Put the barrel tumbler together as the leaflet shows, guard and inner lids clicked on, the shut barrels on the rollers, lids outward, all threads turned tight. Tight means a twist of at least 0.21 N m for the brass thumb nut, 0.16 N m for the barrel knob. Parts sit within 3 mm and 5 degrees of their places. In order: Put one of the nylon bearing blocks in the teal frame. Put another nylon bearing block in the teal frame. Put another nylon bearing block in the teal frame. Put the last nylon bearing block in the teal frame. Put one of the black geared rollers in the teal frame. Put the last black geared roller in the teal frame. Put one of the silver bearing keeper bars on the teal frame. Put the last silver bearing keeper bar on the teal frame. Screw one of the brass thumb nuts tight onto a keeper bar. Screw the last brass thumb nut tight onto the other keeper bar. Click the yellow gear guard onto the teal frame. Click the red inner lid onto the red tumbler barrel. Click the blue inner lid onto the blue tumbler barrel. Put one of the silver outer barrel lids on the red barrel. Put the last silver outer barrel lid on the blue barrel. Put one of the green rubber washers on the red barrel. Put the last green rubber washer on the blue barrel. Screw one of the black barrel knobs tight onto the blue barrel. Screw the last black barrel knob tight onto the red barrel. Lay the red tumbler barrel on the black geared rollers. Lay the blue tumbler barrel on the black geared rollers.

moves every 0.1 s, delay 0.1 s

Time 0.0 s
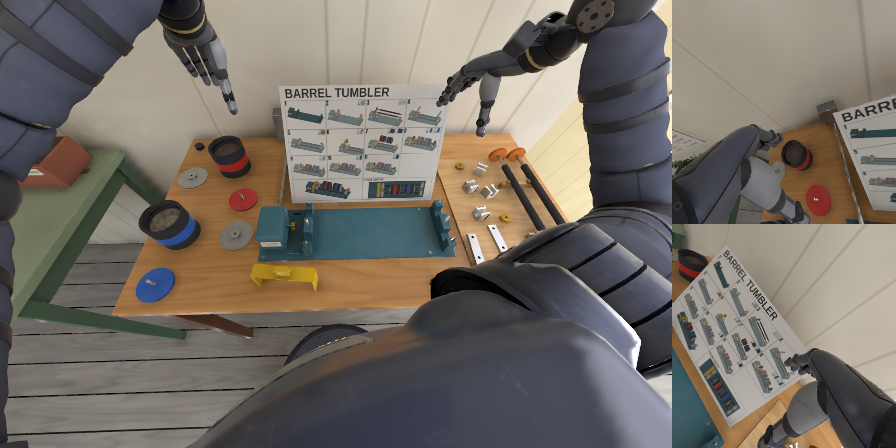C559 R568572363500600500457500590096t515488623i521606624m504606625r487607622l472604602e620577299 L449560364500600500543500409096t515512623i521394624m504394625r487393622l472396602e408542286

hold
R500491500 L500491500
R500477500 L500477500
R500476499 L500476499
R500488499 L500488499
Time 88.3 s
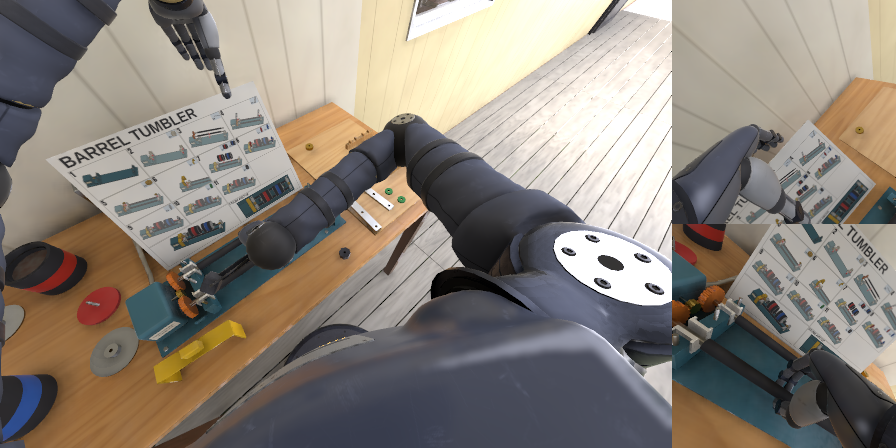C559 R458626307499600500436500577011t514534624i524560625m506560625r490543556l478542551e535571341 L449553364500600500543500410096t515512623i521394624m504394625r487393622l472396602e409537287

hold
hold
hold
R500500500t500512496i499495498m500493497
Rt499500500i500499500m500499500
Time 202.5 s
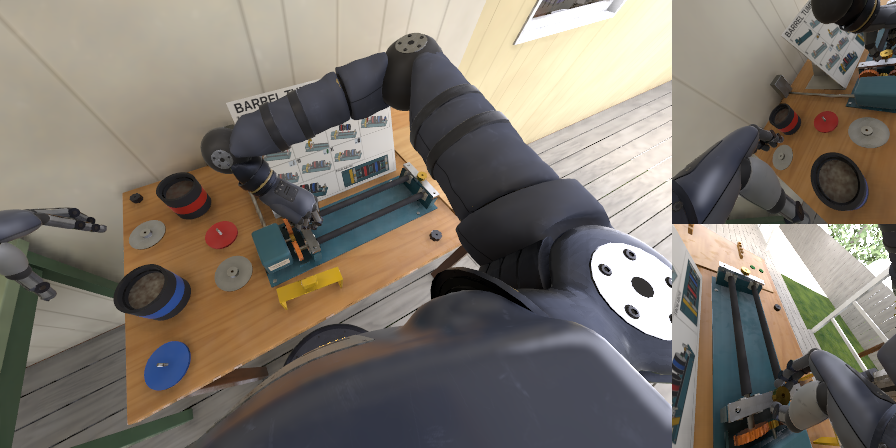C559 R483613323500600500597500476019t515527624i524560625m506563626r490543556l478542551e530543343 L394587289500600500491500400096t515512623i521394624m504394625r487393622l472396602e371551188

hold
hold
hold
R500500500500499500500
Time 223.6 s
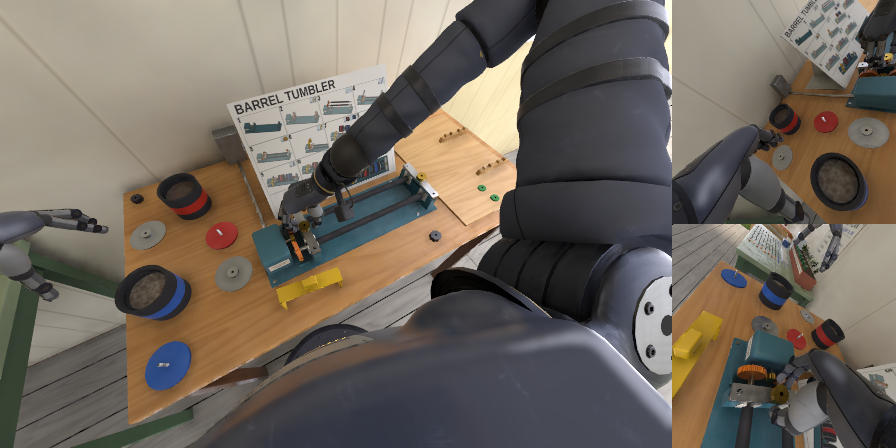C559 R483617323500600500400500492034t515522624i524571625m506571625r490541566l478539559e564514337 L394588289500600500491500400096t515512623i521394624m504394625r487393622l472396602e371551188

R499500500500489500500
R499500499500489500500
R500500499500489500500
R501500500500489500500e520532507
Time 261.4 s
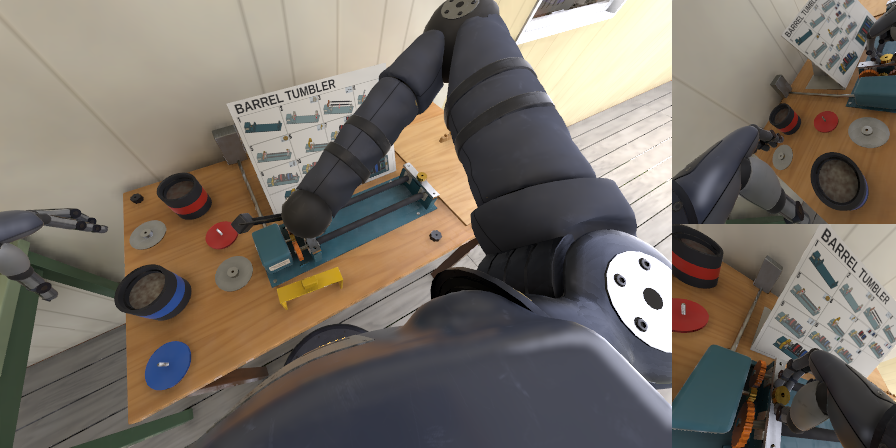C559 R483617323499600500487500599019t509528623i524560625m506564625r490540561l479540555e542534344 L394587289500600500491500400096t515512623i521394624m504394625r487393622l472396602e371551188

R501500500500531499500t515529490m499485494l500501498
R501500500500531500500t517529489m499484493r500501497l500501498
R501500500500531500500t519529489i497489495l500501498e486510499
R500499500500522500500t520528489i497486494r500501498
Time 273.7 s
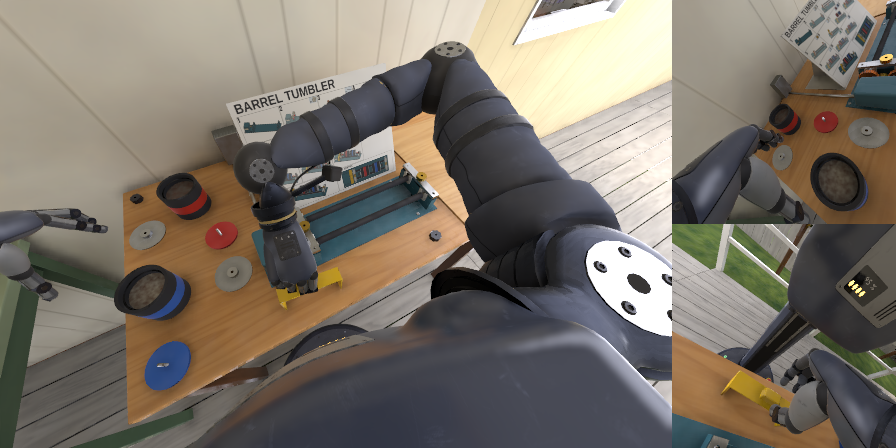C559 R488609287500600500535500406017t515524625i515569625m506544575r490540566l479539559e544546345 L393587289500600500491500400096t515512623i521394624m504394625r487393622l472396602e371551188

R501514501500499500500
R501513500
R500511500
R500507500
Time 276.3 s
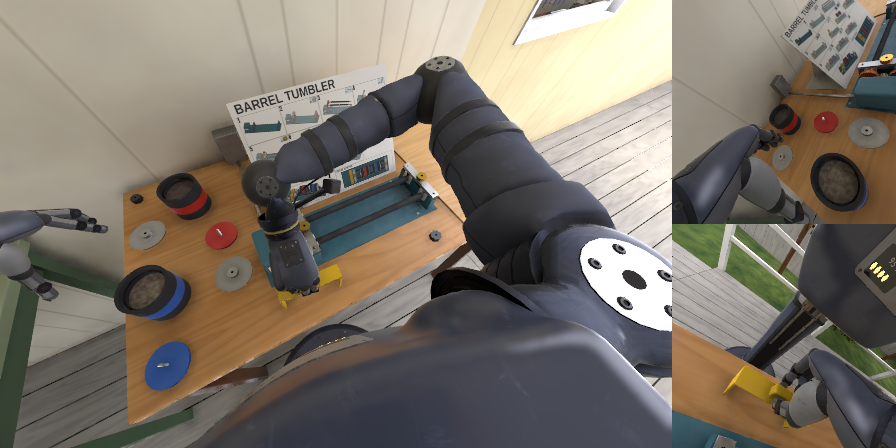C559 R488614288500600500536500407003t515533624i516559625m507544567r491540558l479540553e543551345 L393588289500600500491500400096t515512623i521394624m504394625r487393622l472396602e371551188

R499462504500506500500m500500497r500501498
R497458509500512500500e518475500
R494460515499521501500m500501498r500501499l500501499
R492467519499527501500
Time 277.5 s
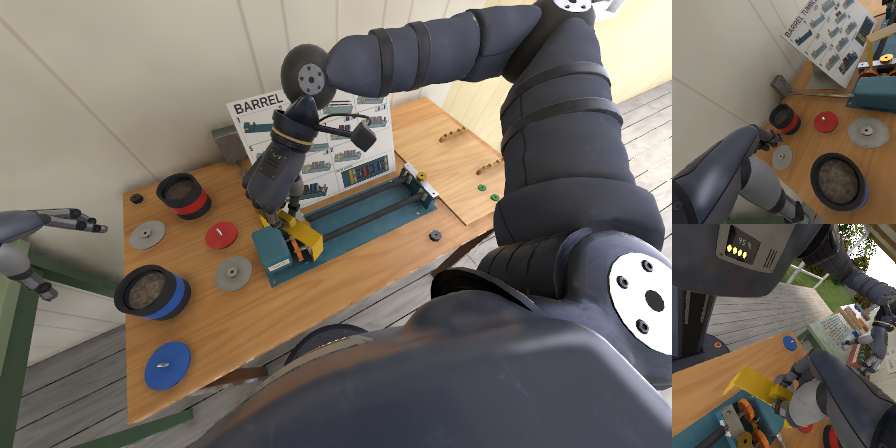C559 R479587309496600503436500423004t515533624i516559625m507545563r490542556l478541551e570533342 L393587289500600500491500400096t515512623i521394624m504394625r487393622l472396602e371551188

R491518520502530501500
R493520516502524501500
R497516508501513501500
R499511503
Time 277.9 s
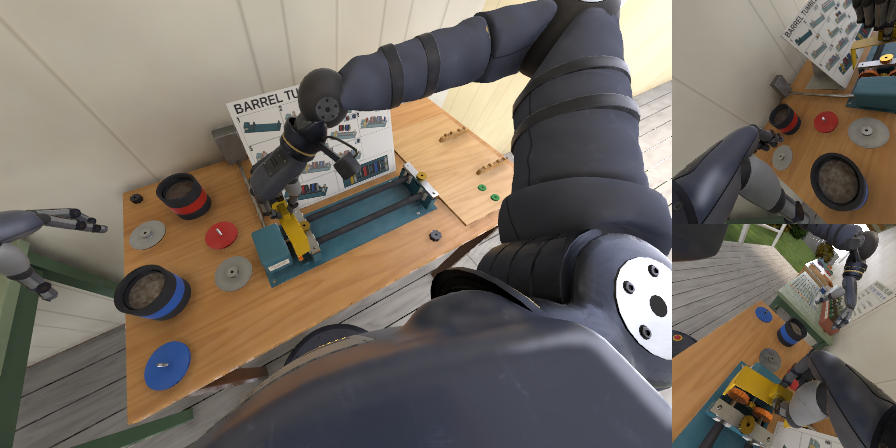C559 R475594317497600506411500453004t515533624i516559625m507545563r490542556l478541551e574530340 L393587289500600500491500400096t515512623i521394624m504394625r487393622l472396602e371551188

hold
R500502500
hold
R500500499500501500500
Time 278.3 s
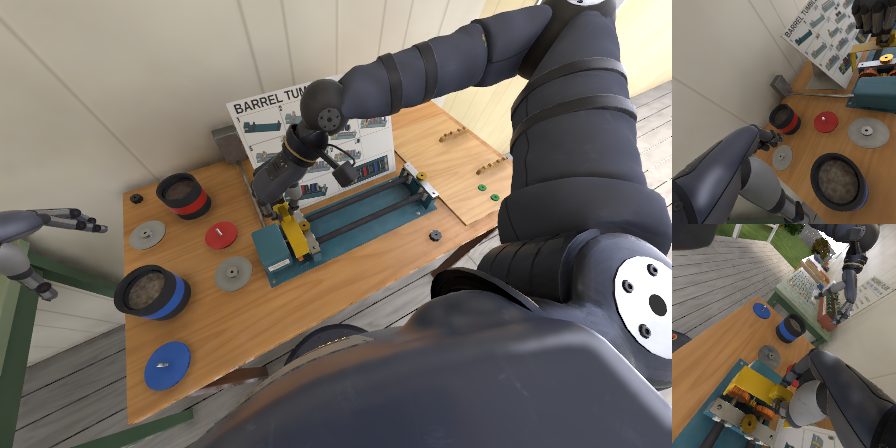C559 R475597317497600506411500455004t515533624i516559625m507545563r490542556l478541551e573531340 L393587289500600500491500400096t515512623i521394624m504394625r487393622l472396602e371551188

hold
hold
hold
R501500499500502500500
R501502497500503501500e500494498
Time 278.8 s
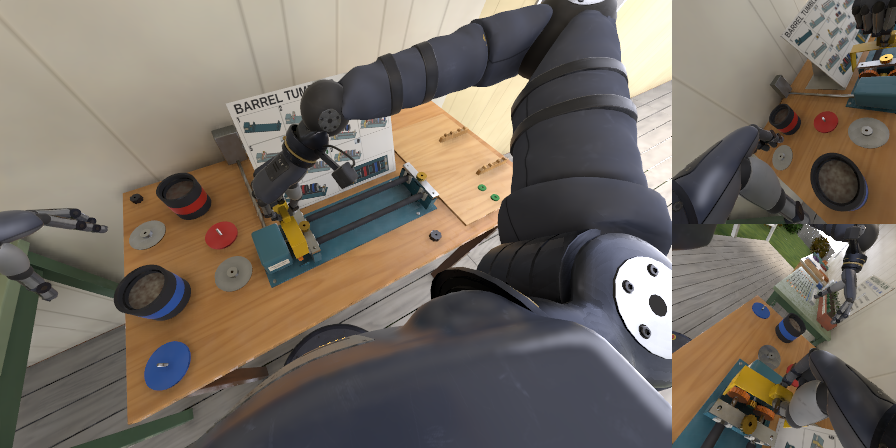C559 R475597317497600506410500456004t515533624i516559625m507545563r490542556l478541551e573531340 L393587289500600500491500400096t515512623i521394624m504394625r487393622l472396602e371551188

R500510497500503501500
R500520499
R500525500
R500526500
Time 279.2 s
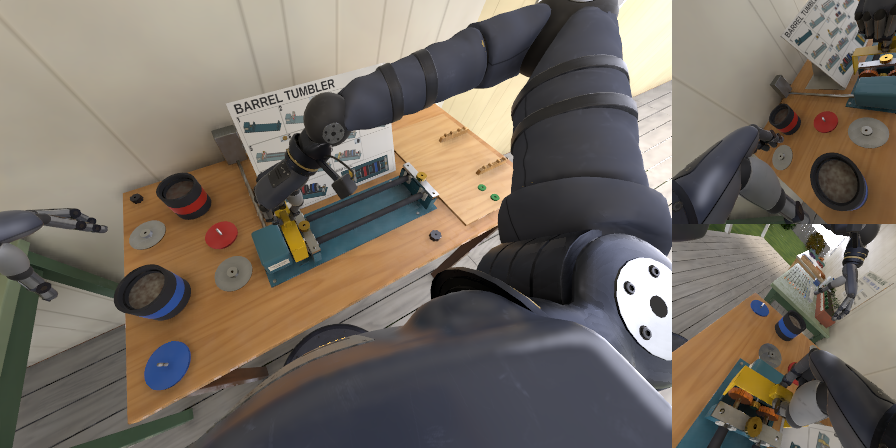C559 R475601316496600506409499459004t515533624i516559625m507545563r490542556l478541551e573531341 L393587289500600500491500400096t515512623i521394624m504394625r487393622l472396602e371551188

R500522500
R501517500
R501511500
R500506500
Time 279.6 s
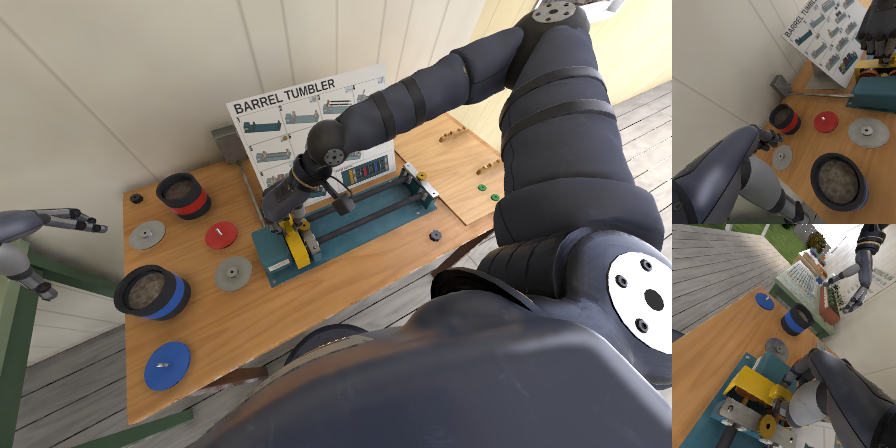C559 R475611316496600506409499459004t515533624i516559625m507545563r490542556l478541551e571535342 L393587289500600500491500400096t515512623i521394624m504394625r487393622l472396602e371551188

R499503502t503517494i502485494r500501499
R499501503
R498501503499500499500
R498502504497500498500e495501501
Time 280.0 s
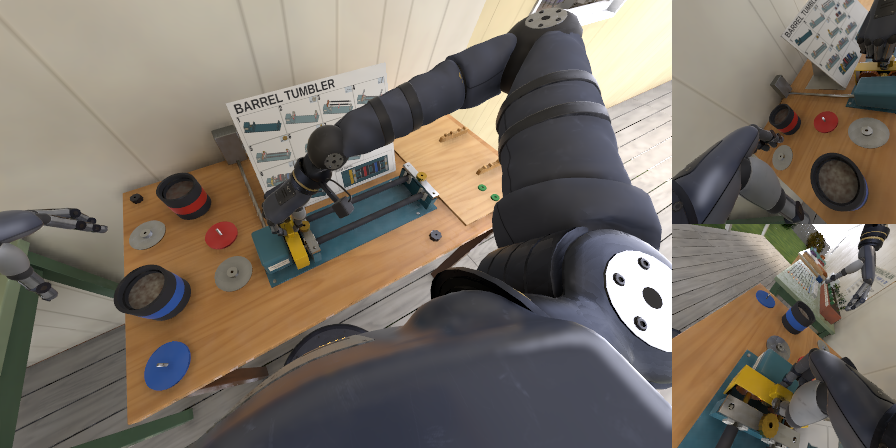C559 R475613317496600506409499459003t515534624i516559625m507545563r490543556l478542551e570537342 L393587289500600500491500400096t515512623i521394624m504394625r487393622l472396602e371551188

R498503504496500498500e495501501
R499503503496500498500
R499504503
R499505502
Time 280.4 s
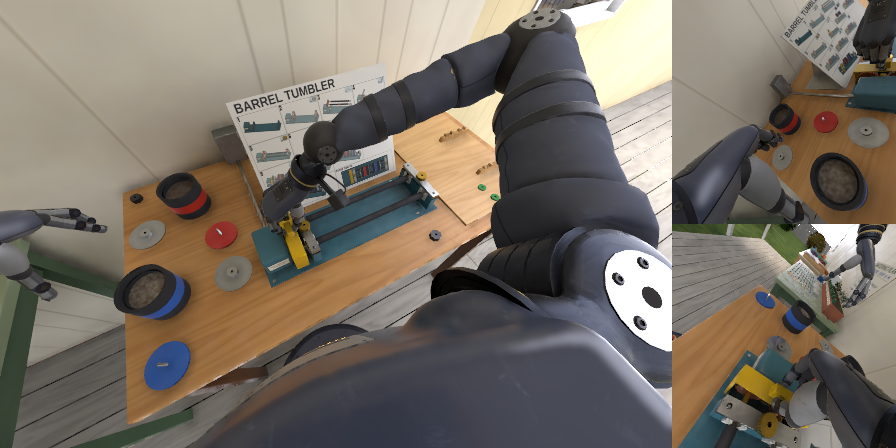C559 R474613318499600501409500459003t516534624i516559625m507545563r490543556l478542551e569537343 L393587289500600500491500400096t515512623i521394624m504394625r487393622l472396602e371551189

R500505502500500500500
hold
hold
hold
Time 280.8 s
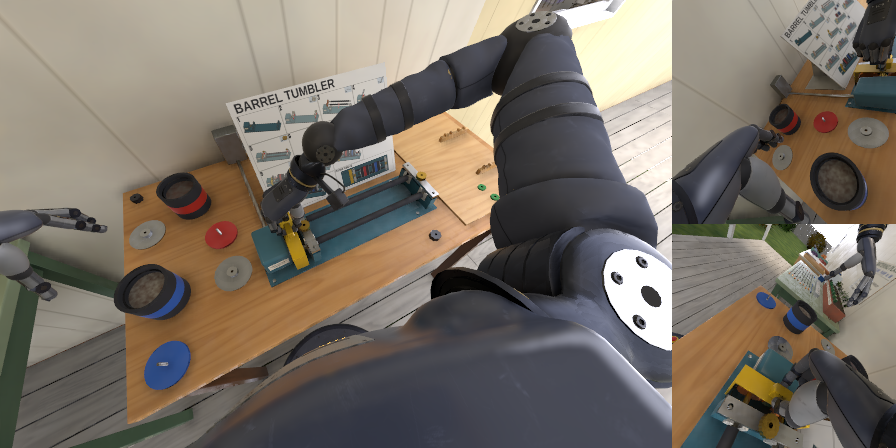C559 R474614318500600501409500459003t516534624i516559625m507545563r490543556l478542551e568538343 L393587289500600500491500400096t515512623i521394624m504394625r487393622l472396602e371551189

hold
hold
R500503500
R500506500
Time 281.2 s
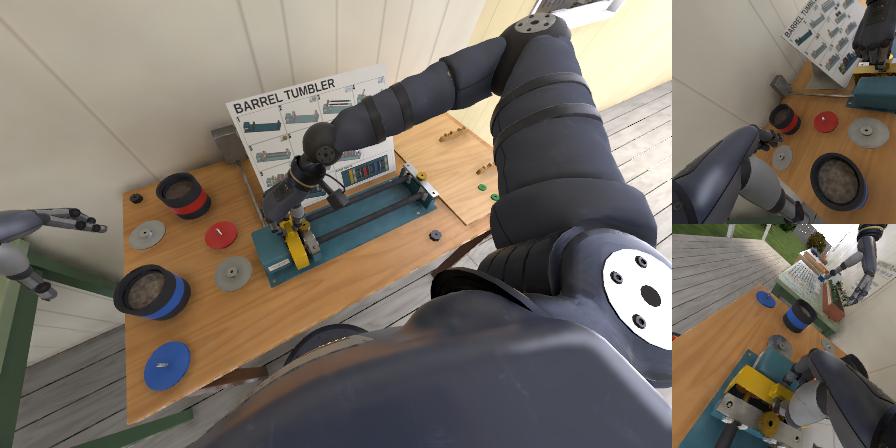C559 R474614318500600500409500459003t516534624i516559625m507545563r490543556l478542551e568538343 L393587289500600500491500400096t515512623i521394624m504394625r487393622l472396602e371551188

R501508500
R501510500
R500511500
hold
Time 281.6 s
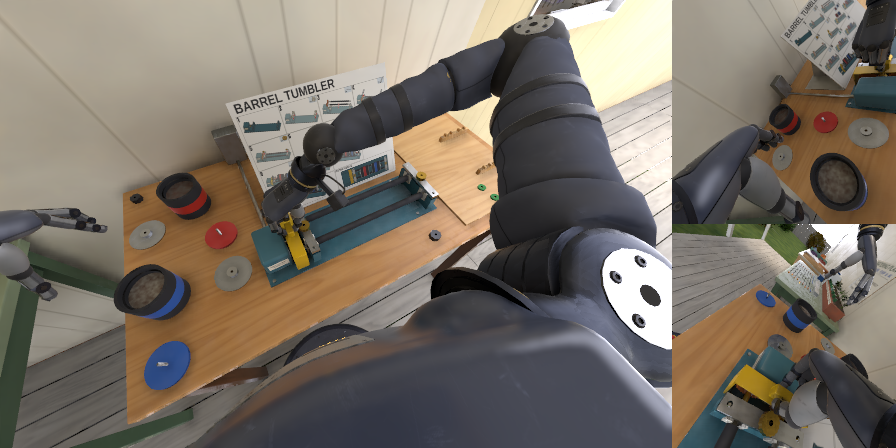C559 R474615318499600501409500459004t516533624i516558625m507545563r490543556l478542551e568538343 L393587289500600500491500400096t515512623i521394624m504394625r487393622l472396602e370551189

R500508500t501516495
R500504500t501515496i502487496r499500501
R500501500
R500498499t501517495i503485495
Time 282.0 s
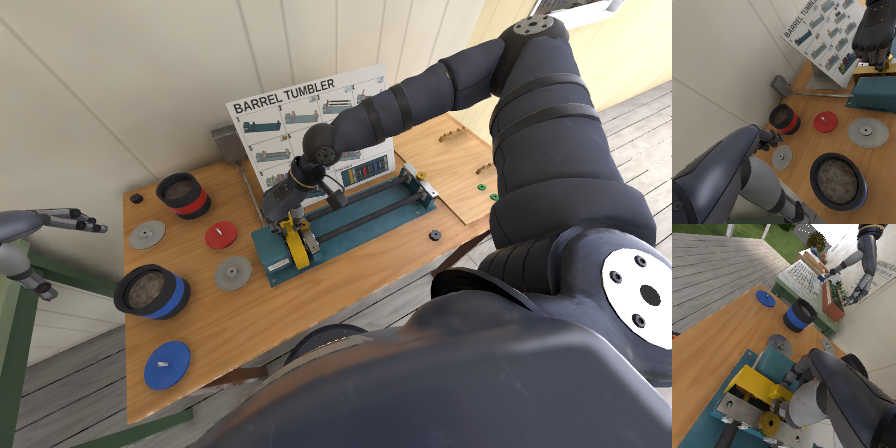C559 R474615318500600501409500459004t516533624i516558625m507545563r490543556l478542551e568538343 L393587289500600500491500400096t515512623i521394624m504394625r487393622l472396602e371551188

R500496499
R500496500
R500496499
R500496499
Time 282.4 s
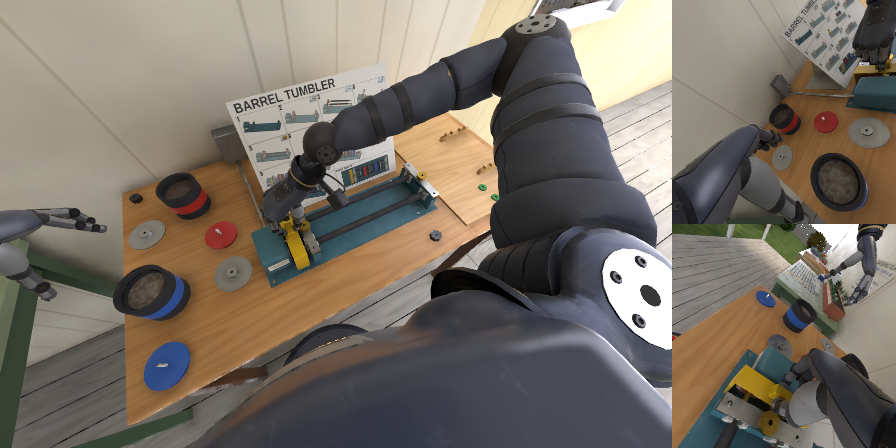C559 R475614318500600500409500459004t516533624i517559625m507545563r489543556l478542551e569538343 L393587289500600500491500400096t515512623i521394624m504394625r487393622l472396602e371551188

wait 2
Lm500501500
Li498500500m500515500r500508501l500501501
Li496500500m500547485r500538496l502520507
Li495500500m501555465r502563471l505552498
Lm502541453r502553450l507562471
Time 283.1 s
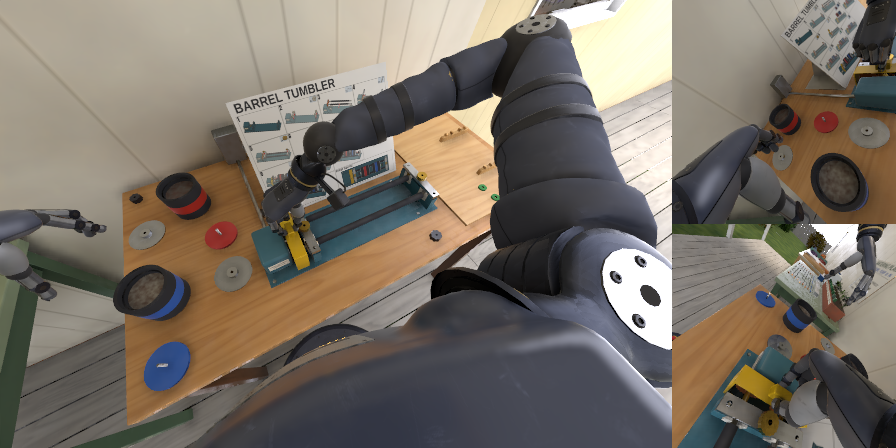C559 R475614318500600500409500459004t516533624i517559626m507545563r489543556l478542551e569538343 L394587289500600500491500400092t515512623i519394624m504415623r487408623l472401605e371551188

Li498500500m502517465r502525452l505540452
Lr501504474l502513464
Ll500500483
Lr500500498
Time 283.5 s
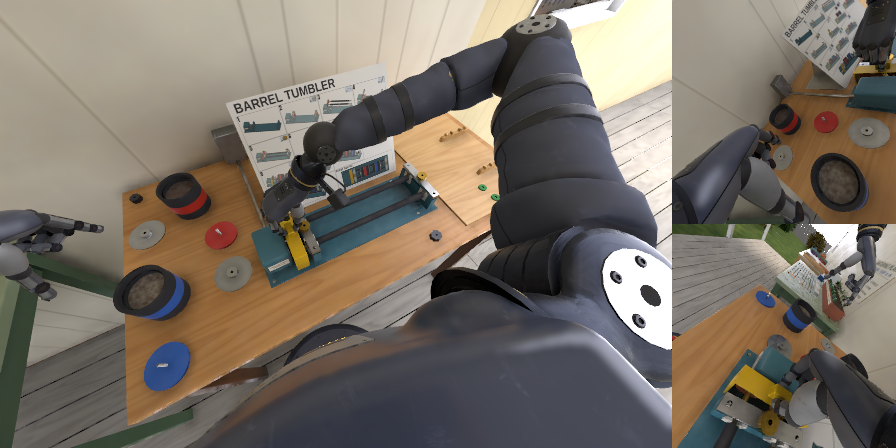C559 R475614318500600500409500459004t516533624i517559626m507545563r489543556l478542551e569538343 L394587289500600500491500400071t515512623i515395624m506456576r490460569l479462565e371551188

Rt501509497i500492497 L506506507t500492501i500508501m500500499r500500498l500499497
R500497499t499500500i500500501 L517518521500501500500t500488501i500511501
R500498499t500499500i500502500 L525528532500503500500t500487501i500512501
R500500500t500498500i500503500 L527531535500503500500t500489497i500513491
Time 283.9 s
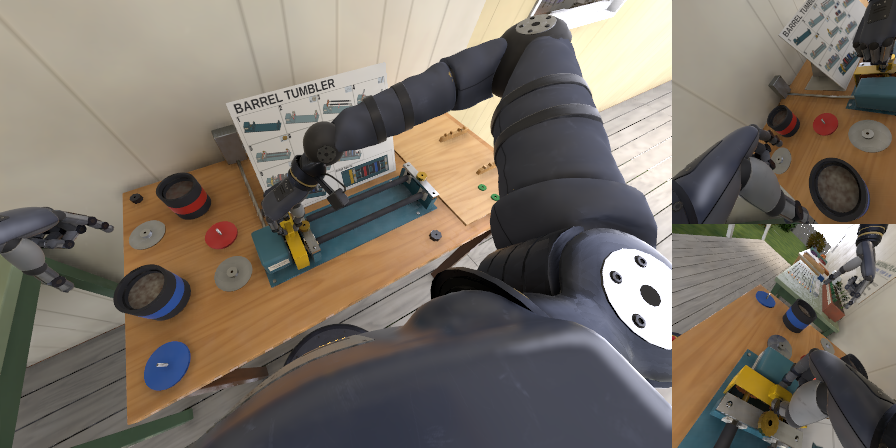C559 R474614318500600501409500459005t515532625i516559626m507545563r489543556l478542551e569538343 L397591293500600500491500400060t515505624i515403625m506457574r490460566l478461560e369555194

Rt501497499i500504499 L526531534500502500500t500489491i500514486l501500500
Rt500493500i500508500m500500502r500500502l500499501 L526531533t501487483i501512484
R500493499i499507500m500497504r500499504l501497503 L526531533501502500500i501510491
R501479500m500500506l501498505 L525531533501503500500t500489491i501510496
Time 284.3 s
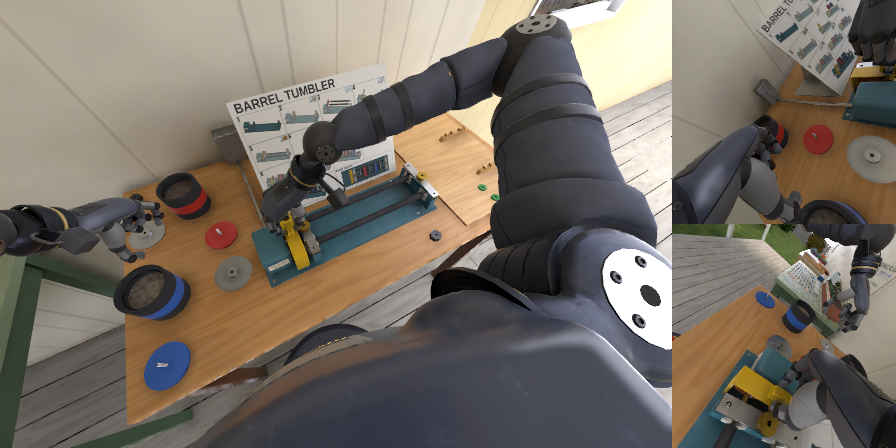C559 R474614318500600501409500459012t516528624i517564625m507545563r489543557l478541551e569538343 L408604308500600499487499401035t516489616i516421612m506457574r490460566l479461560e368567214

R508469505500501500500t500499500m500500506r501497504l500499503e515486494 L525533532t500490497i501509499
R520467512500502500500m499500506r501498504l500500502e529488490 L525535531500502501500t501490499
R531471519500504500500m500500502l500500502e540494485 L520531524t501491499i501505500
R539476524499505500500m500500502r500500502e546500481 L512522515501501500500i501505500
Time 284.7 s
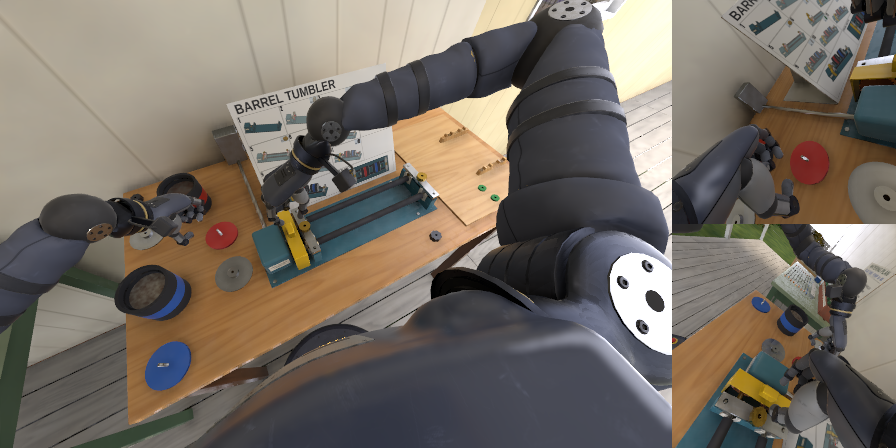C559 R478603321500600501408500460017t515524625i516569626m507544571r490540562l478539556e576534340 L420620323500600499484499401017t517476607i517432608m506457574r490460566l479461560e374579231

R542479526499506499500m500500502r500500502l501500502 L505512506t499503500i500503499
R543481526500506499500 L501505501t500499499i501508497m500500498r500500498l500500498
R543484527500506499500m500500502l500500502 L499502500t501499500i500501500m500500501r500499500l500500499
R544485529500506500500r500501501 Lt501497500m500500501r500500501l500500501
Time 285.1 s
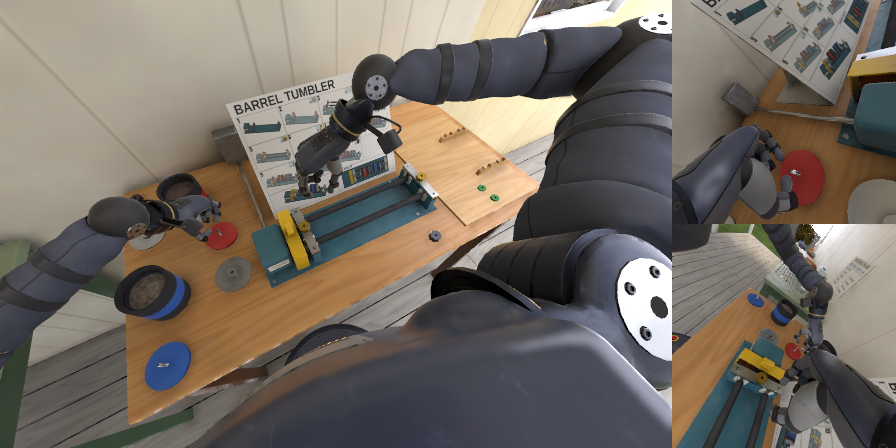C559 R496593332500600500405500469017t515524625i516569626m506543573r491540565l479539558e596536331 L423626327500600500483500401011t517473606i518437607m506457574r490460565l479461559e376583234

R545487530500506499500l500500501 Lt500496499i500502500m500499500r500500501l500500501
R545489529500506499500 Lt500499500i500499500m500499500
R544493528500506499500e523507477
R544500528500506499500 Lm500500501
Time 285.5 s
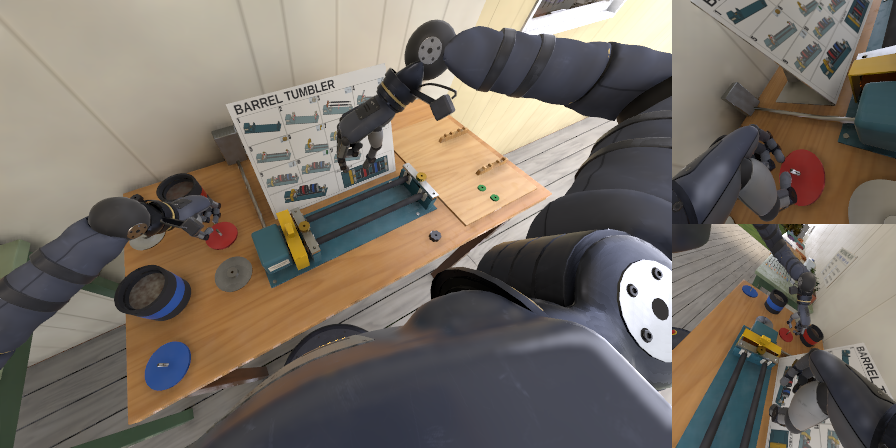C559 R515587344499600501403499477017t515524625i516569626m507543574r491540566l479539559e610541319 L423626327500600500483500401006t517469606i518439607m506456574r490460566l478461560e376583234

R533503522500505499500
R516503510
hold
hold
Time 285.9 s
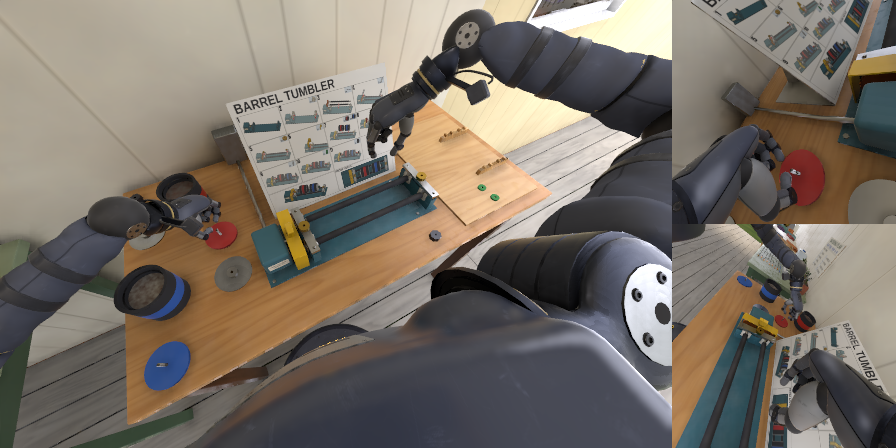C559 R529587353500600500401500484017t515524625i516569626m507543574r491540566l479539559e616544313 L422626327500600500483500401008t518469606i518437607m506456574r490460566l478461560e375583234

hold
hold
L500509500
L499517501
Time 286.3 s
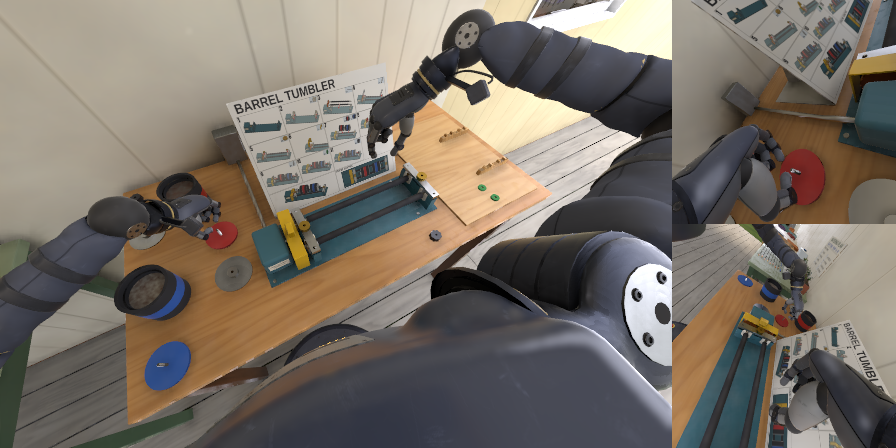C559 R529587353500600500401500484017t515524625i516569626m507543574r491540566l479539559e616544313 L423626327500600500483500401008t518469606i518437607m506456574r490460566l478461560e376583234

L499519501
L499516501
L500514500
L501512499
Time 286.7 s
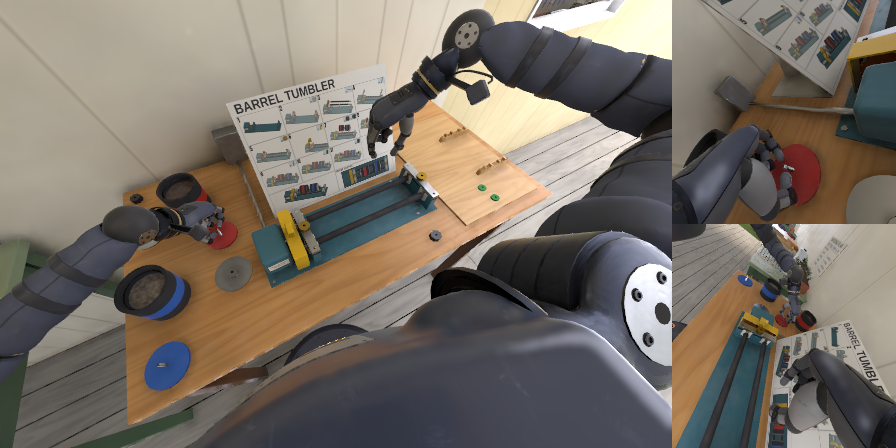C559 R529587353500600500401500484017t515524625i516569626m507543574r491540566l479539559e616544313 L422633327500600500483500401008t518469606i518437607m506456574r490460566l478461560e377586234

L500507500
L500503500
L500502500
Li500499501
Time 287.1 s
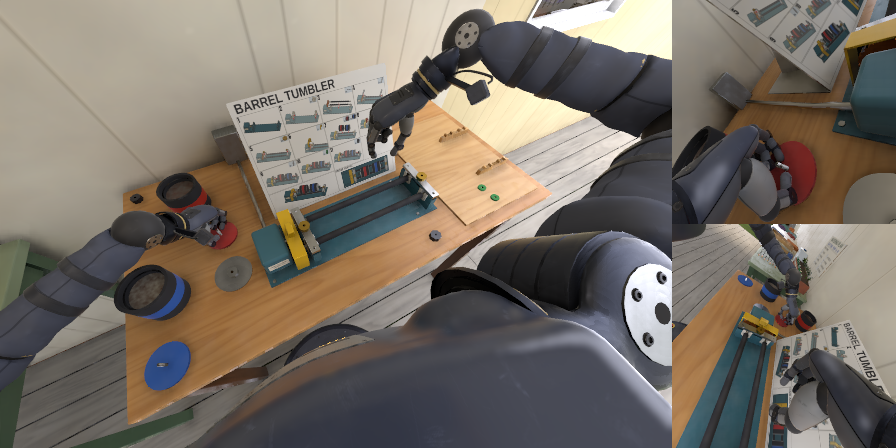C559 R529587353500600500401500484017t515524625i516569626m507543574r491540566l479539559e616544313 L422637327500600500483500401008t518469606i518437607m506456574r490460566l478461560e377587233

R500500501 Li499499501
hold
Lt500496500i500503501
Li500504501
hold
Lt500497500i501505500
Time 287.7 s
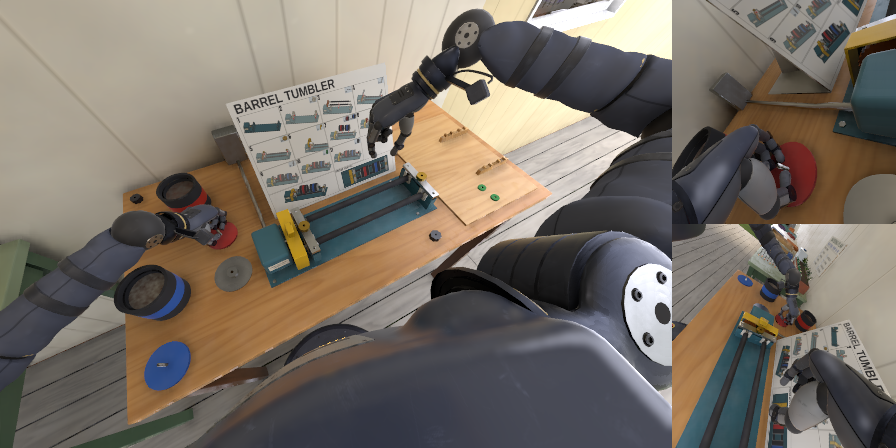C559 R529587353500600500401500484017t515524625i516569626m507543574r491540566l479539559e616544313 L422637328500600501483501401003t518466606i518439608m506456574r490460566l478461560e377588233

Lt500503500i501505500
R499500500 L499502498t500503500
Li500504500
Li500504500
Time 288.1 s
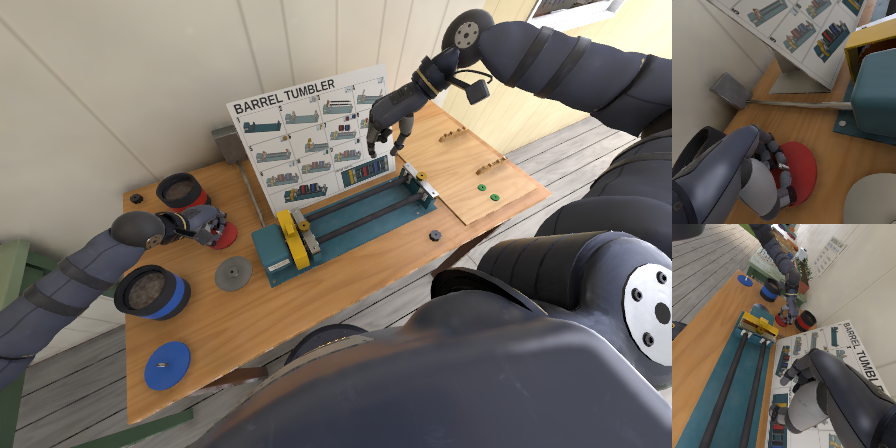C559 R529587353500600500401500484017t515524625i516569626m507543574r491540566l479539559e616543313 L422637327500600501483501401003t518468606i519444607m506456574r490460566l478461560e377587233

Li500504500
Lt500498500i500501500
Lt500495499i500502499m500500498r500500498l501500498
Lt501493497i501504497m500500497r500500497
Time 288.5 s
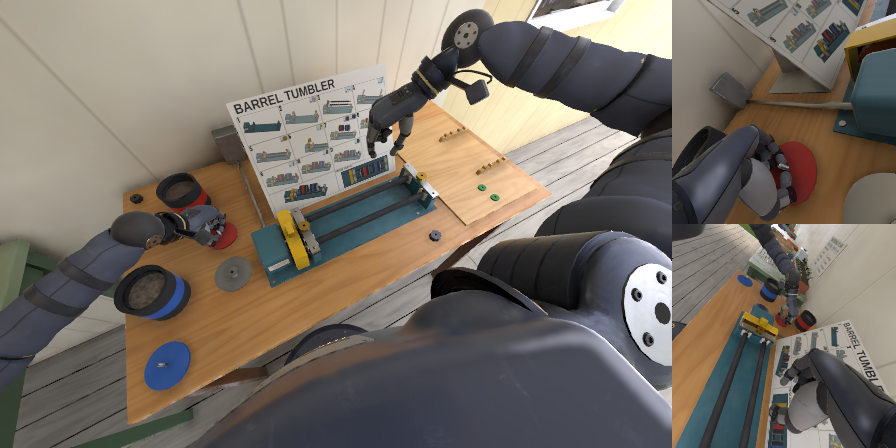C559 R529587353500600500401500484017t515524625i516569626m507543574r491540566l479539559e616543314 L422637327500600500483501401001t518468606i519447607m506456574r490460566l478461560e377587233

Li501504498m500500497r500500497l501500497
Lt501495498i501505498m500500497r500500497
Lm500500497r500500497l501500497
L501501500m500500497r500500497
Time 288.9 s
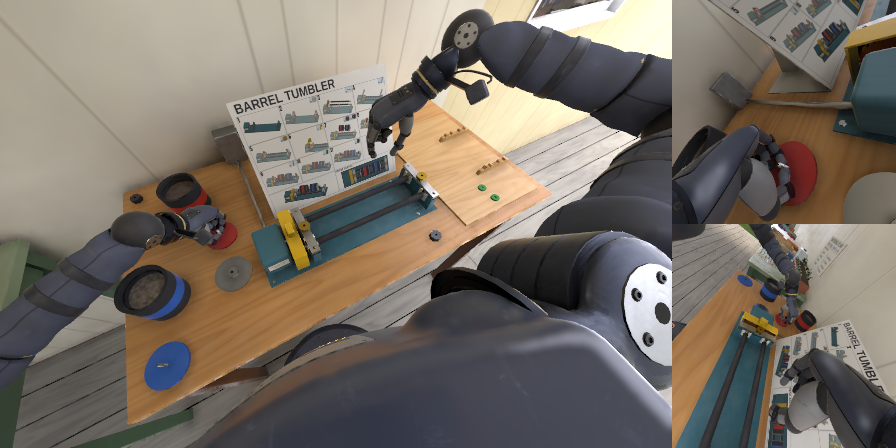C559 R529587353500600500401500484017t515524625i516569626m507543574r491540566l479539559e616543314 L422637327500600500483500401000t518464605i520448606m507456570r490460562l479461556e377587233

Lt500495498m500500497r500500497l500500498
L500500499m500500497r500499497l500500498
L500491499m500500497l500500498
L500480500
